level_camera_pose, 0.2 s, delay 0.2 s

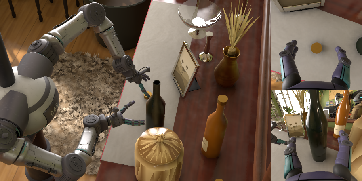R -1 1288 976, 94 0 35, 35 0 -94, 83, tips 0 -50 96, 8 49 97, -8 49 97. L 41 1379 1176, 57 82 2, 3 0 -100, 78, tips 0 45 96, 8 -44 97, -8 -44 97. Camera 1441, 0 77 64, 100 0 0
R500822494594500535535500406083t500500500i500500500m500500500 L510845544557582502503500400078t500500500i500500500m500500500

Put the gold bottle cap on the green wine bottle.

R513822499 L510853543557582502503500400051t500488500i500514500m500514500
